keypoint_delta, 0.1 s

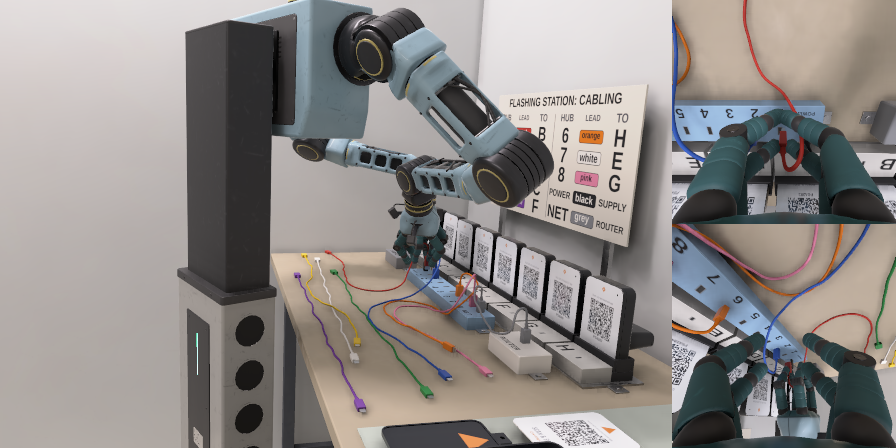R 204 294 1252, 16 86 48, -95 0 32, 38, tips 19 -27 131, 19 27 131, -19 27 131, -19 -27 131. L 227 333 1402, 0 100 -1, -19 1 98, 0, tips 18 2 130, 19 -7 132, -19 -10 129, -19 8 129. Base. Camera 407, 1 18 98, 100 -3 0

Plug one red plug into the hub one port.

R500499500495501502504501499i500500500m500500500r500500500 L504504500503499496503499496t500473481i500541465m500533476r500467476 B500500500
